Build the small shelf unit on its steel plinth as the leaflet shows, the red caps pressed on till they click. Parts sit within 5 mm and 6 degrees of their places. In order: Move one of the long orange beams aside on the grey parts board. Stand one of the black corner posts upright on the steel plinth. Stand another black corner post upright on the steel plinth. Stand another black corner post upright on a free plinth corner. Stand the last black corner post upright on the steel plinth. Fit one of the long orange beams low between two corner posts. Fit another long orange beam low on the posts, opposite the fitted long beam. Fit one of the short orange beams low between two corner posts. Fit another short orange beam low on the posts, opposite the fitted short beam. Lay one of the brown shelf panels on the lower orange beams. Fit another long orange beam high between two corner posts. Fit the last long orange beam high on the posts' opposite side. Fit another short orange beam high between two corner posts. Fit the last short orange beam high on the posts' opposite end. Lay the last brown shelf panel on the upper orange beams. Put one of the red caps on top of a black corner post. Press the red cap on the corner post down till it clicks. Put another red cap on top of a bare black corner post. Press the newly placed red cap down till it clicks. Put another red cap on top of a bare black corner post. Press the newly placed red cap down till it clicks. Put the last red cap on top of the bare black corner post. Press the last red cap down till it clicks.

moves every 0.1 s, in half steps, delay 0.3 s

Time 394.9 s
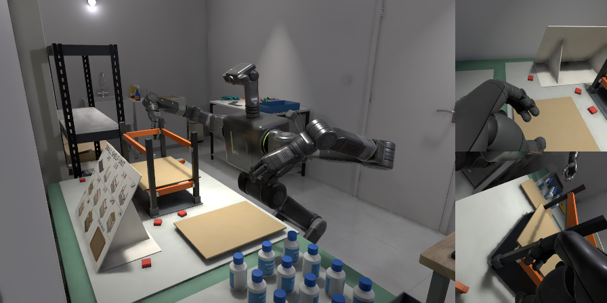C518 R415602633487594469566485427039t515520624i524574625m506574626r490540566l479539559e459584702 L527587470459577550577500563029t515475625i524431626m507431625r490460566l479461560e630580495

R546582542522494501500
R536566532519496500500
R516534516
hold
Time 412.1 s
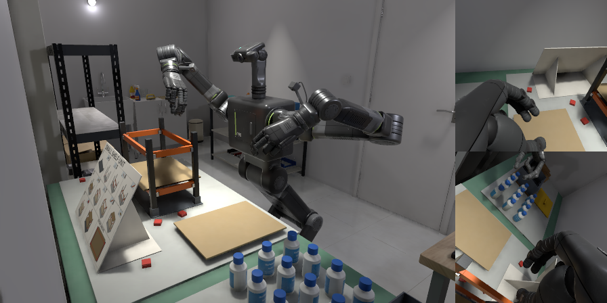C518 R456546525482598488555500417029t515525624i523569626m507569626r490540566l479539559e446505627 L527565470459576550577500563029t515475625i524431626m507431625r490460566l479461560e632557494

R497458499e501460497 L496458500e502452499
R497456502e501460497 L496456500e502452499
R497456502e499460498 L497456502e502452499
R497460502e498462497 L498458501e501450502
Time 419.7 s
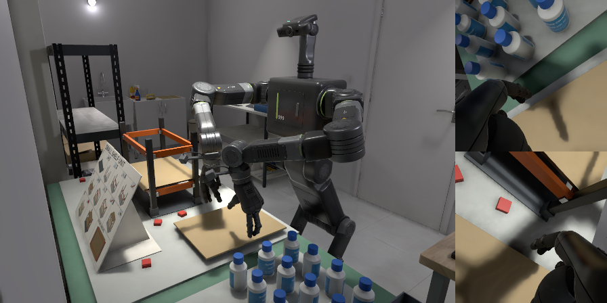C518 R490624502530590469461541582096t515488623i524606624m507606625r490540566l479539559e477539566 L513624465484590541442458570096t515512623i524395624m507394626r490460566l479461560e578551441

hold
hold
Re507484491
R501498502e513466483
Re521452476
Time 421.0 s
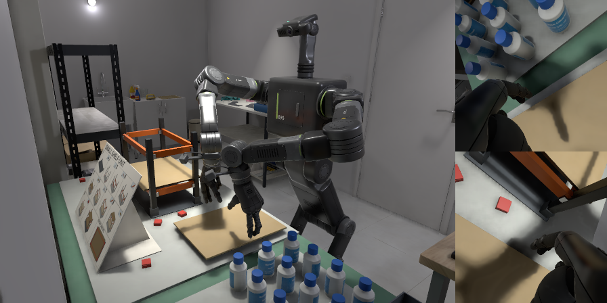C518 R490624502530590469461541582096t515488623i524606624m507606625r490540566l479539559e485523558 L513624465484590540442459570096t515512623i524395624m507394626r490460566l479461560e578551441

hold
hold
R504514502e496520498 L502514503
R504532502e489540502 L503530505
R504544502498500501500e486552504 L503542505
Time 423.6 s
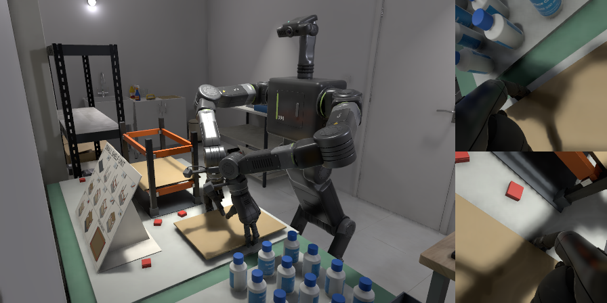C518 R492635498530590469461541582096t515488623i524610623m506610625r490540566l479539559e483541559 L511635469485590540441459570096t515513623i523391623m506390624r490460566l479461560e574556443

R507488496m500491501e498506501 L499480503523500514500i500508502m500510502
R507486496i500490503m500491501 L502478503523500514500i499509502
R507474496 L502466503521502515500m499509501
R507460496 L502456503520502514500i499510503
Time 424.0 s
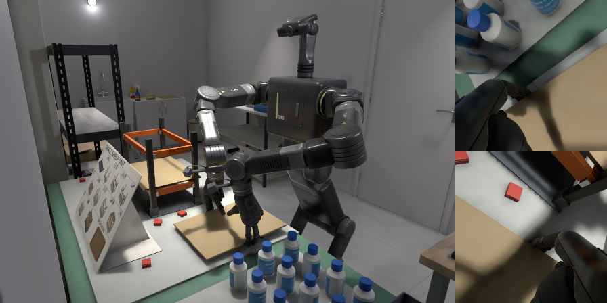C518 R492634498529591469461541582096t515488623i524608623m506608625r490540566l479539559e482542560 L512633468480585548444450566096t515513623i524392624m506392625r490460566l479461560e580555441

R507446496i499492502 L499444505i499512504m500502500
R505442497i499491502m500495501 L498440508i499514504m500499500
R505456497i499490502 L496456509i499516504m500498500
Ri499489503m500496501 Lm500496500
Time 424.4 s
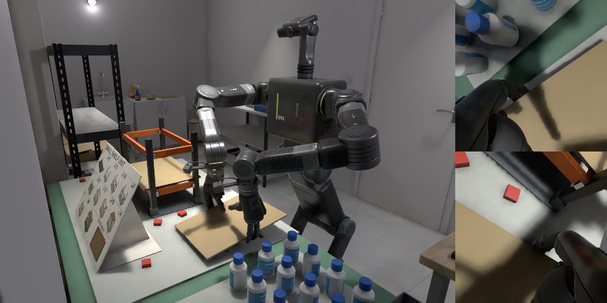C518 R493630498529590469461541582096t515488623i524605624m506604625r490540566l479539559e481541561 L513627467472575560450435557096t515513623i524393623m506401626r490460566l479461560e588555438

Ri499488503 L496494512m500495499
Ri499487504 Lm500495499
Ri499486503
Rm500496500
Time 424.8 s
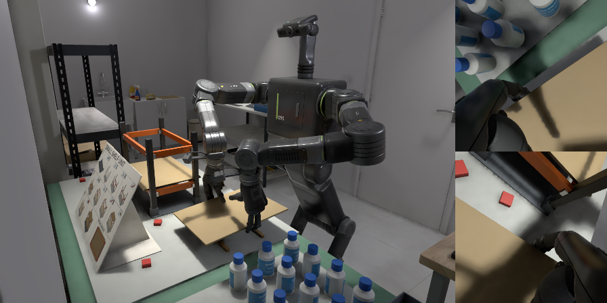C518 R493623498529591469461541582096t515488623i524605624m506605626r490540566l479539559e480536562 L513619466471574561451434556096t515513623i524396624m506399626r490460566l479461560e590552437

Ri499486503
L496496512
R507490496496500500500m500497500 L496494512503500505500
R507466500492500507500m500498500 L499482514505500516500
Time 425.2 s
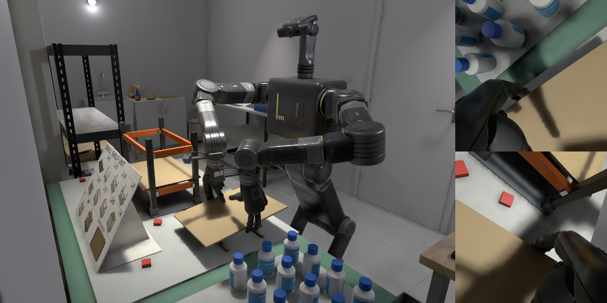C518 R493623498529591469461541583096t515488623i524605624m506604626r490540566l479539559e480536562 L513619466471574561450434556096t515513623i524396624m506394625r490460566l479461560e590552437

R509438504488498512500 L501464518506500522500
R510412505487498506500 L501434518506502517500
R508398505484498496500 L499410517503502510500
R504392502482498490500m499498501e486442546 L495398515
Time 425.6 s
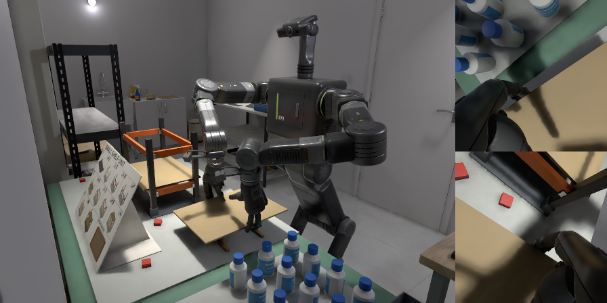C518 R492622498528591469461541582096t515488623i524605624m506605625r490540566l479539559e480534563 L513618466470573561451433556096t515513623i524396624m506394625r490460566l479461560e592552437

R501392502482496490500 L492398514
R503390501483496487500 L494396513
R503392501483498487500 L496398512
R504392502483498487500m500498500 L497396511
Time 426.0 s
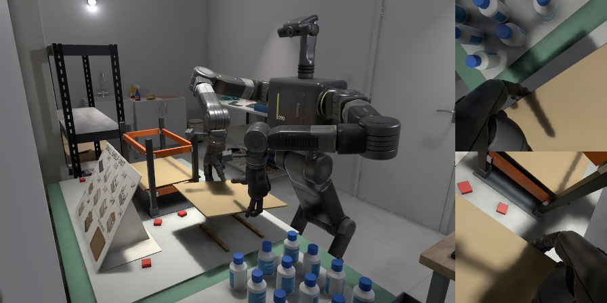C518 R493602500526588460459548578096t515488623i524605624m506606625r490540566l479539559e477522571 L514603468463569562457428555096t515513623i524396624m506394625r490460566l479461560e597547436

R504392502484498489500i499488503 L496396512
R505396501489498493500 L497396514e484456505
R505396497493498497500m501499500 L497396514e487454506
R509398495 L497398511
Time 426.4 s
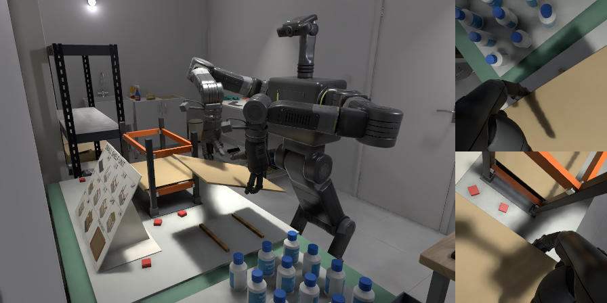C518 R492581500533581452462558572096t515488623i523603625m506606626r490540566l479539559e475514581 L513583468463569562457428555096t515513623i524396624m506393625r490460566l479461560e596539436

R510400494 L497400511m500501500
R509402495e524458497 L496402512
R508414498 L496410512e484454512
R508446498 L497444514e491468508
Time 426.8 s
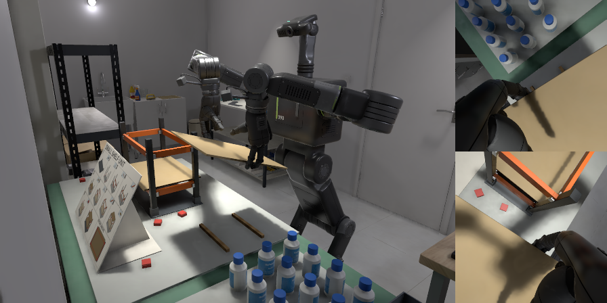C518 R492561501535578449463562569096t515488623i523604625m506606625r490540566l479539559e477506585 L513563468463569562457428555096t515513623i524396624m506393625r490460566l479461560e594531436

Lm501502500e496482505
Ri500488503m500499500
hold
Rm499499500 Lm500501501
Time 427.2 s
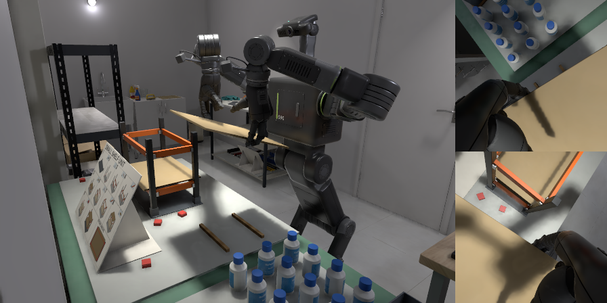C518 R492545501535579449463562570096t515488623i523604625m507606625r490540566l479539559e481499585 L513547468463569562457428555096t515513623i524396624m506393625r490460566l479461560e592523438

hold
B500500499
Lm499501500 B501500496
B501500493
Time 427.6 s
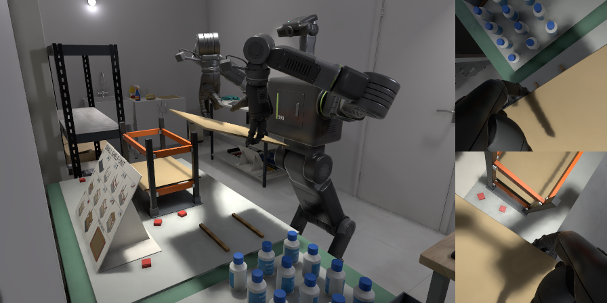C518 R492545500535579449463562570096t515488623i524604624m507606625r490540566l479539559e481499585 L513547468464569563457428555096t515513623i524396624m507394625r490460566l479461560e592522438

Ri499487503 B502500491
Rm500499501 B502500489
L496496512 B503500487
B503499485
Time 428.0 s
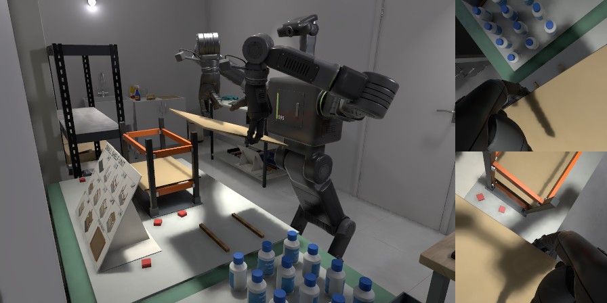C518 R491545501535578449464562570096t515488623i524604624m506606625r490540566l479539559e481499585 L512547468464569563458428555096t515513623i523396624m507394625r490460566l479461560e590522438

B503499484
B503500483
B504500482
Rm499499500 B504499482
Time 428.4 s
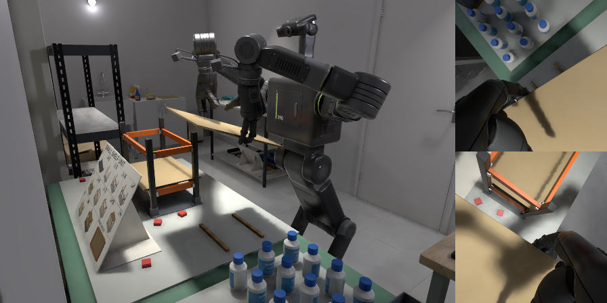C518 R488545504533579447466562571096t515488623i523604625m506607626r490540566l479539559e481499588 L508547470466569564460428556096t515513623i523396624m506394625r490460566l479461560e585522437

B503499482
Li500512503 B503500483
B503500484
Lm499501500 B503500486
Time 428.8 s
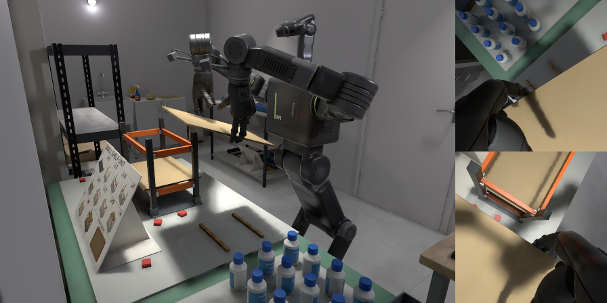C518 R484545508530579446470562573096t515488623i523604624m506607626r490540566l479539559e481499593 L502547473470569566463428558096t515513623i523396624m506394625r490460566l479461560e577522437

B503500487
Rm500499499 B502500489
B502499492
B501499495
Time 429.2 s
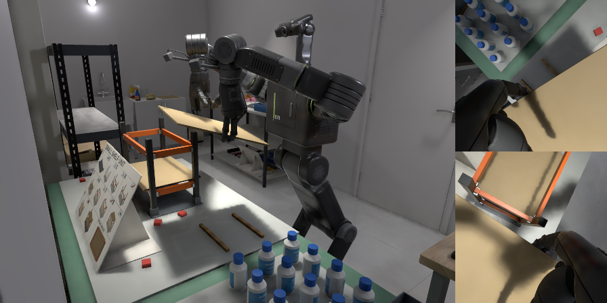C518 R480545512528578444473562574096t515488623i523604624m506606626r490540566l479539559e481499597 L496547477473569567465428560096t515513623i524396624m506393625r490460566l479461560e570522436

Rm500499500 B501500497
hold
B500500497
Rm500499501 B501500495
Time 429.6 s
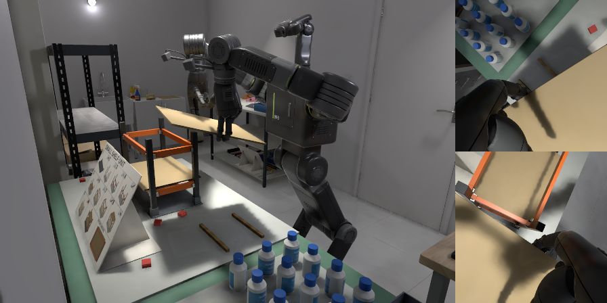C518 R478545514526578444475562575096t515488623i523604624m506606625r490540566l479539559e481499599 L493547478474569568467428561096t515513623i524396624m506394625r490460566l479461560e566522436

B502500492
Lm500501500 B502500491
Ri500487503 B502499488
B503499486
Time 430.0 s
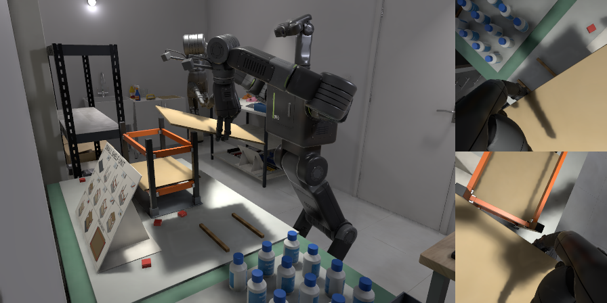C518 R478545515526578444476562575096t515488623i523604624m506606625r490540566l479539559e481499600 L493547479475569568468428561096t515513623i524396624m506394625r490460566l479461560e565522436

B503500484
Rm500499500 B503500484
B503500483
B504499482
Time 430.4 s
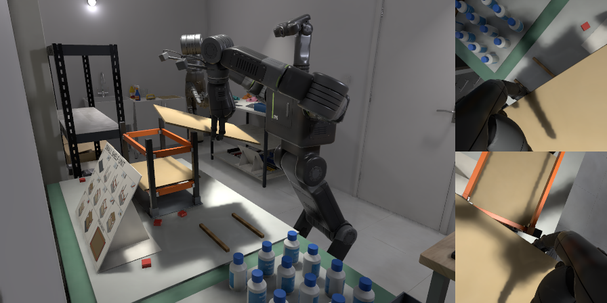C518 R475545518524578443478562576096t515488623i524604625m506606625r490540566l479539559e481499603 L489547482477569569470428562096t515513623i524396624m506393625r490460566l479461560e560522437

Ri499488503 Lm500502501 B504499482
B504499482
B503500484
Li499513503 B503500485
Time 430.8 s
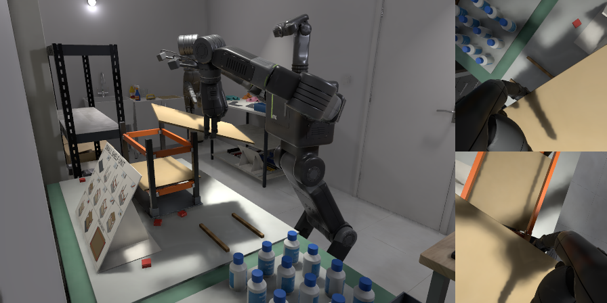C518 R472545522521579442482562577096t515488623i524604625m506606625r490540566l479539559e482499607 L484547485481569570473428564096t515513623i524396624m506393625r490460566l479461560e552522437

B502500486
B502500488
B502500490
B502500493
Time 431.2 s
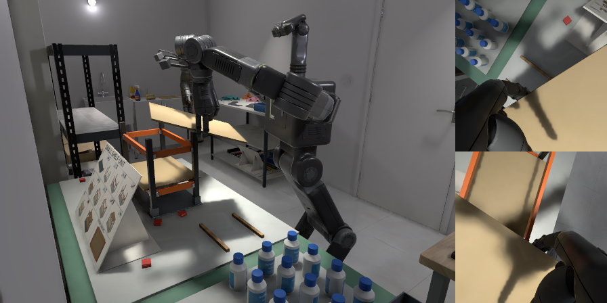C518 R468545527519578441485562577096t515488623i524604624m506606625r490540566l479539559e483499611 L479547489484569571475428565096t515513623i524396624m506394626r490460566l479461560e545522438

Lm500501500 B501500495
hold
B500499499
B501499497
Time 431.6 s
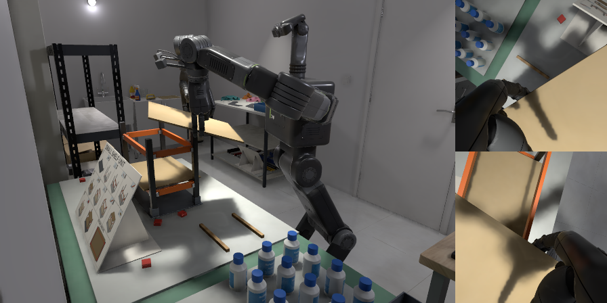C518 R467545530517578440488562578096t515488623i524604624m506606625r490540566l479539559e484499613 L476547492486569571478428566096t515513623i524396624m506394626r490460566l479461560e540522439

B501500494
Lm499501499 B502500491
B502500489
B503500487
